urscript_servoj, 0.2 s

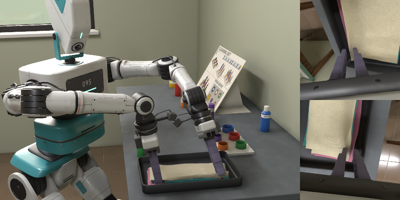R joints 108 29 -110 89 -77 70 18, 535 -112 37, 14 11 -98, 62 -78 0, 18. L joints 98 9 -105 58 -91 57 -90, 694 19 43, 46 -19 -87, -51 74 -43, 18. Torso joints 213. Base. Camera 1102 -1002 654, -52 79 -32, 84 55 -2
servoj([1.8868, 0.5070, -1.9148, 1.5565, -1.3423, 1.2282, 0.3183]) # right
rq_move(219) # right
servoj([1.7158, 0.1600, -1.8256, 1.0107, -1.5802, 0.9876, -1.5689]) # left
rq_move(219) # left
set_torso([0.213])
set_base([0.000, 0.000, 0.0000])

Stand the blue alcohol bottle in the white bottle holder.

servoj([1.9006, 0.5129, -1.9039, 1.5394, -1.3276, 1.2511, 0.2956]) # right
servoj([1.7264, 0.1384, -1.8122, 0.9746, -1.5656, 1.0069, -1.5899]) # left
set_base([0.000, 0.000, 0.0003])
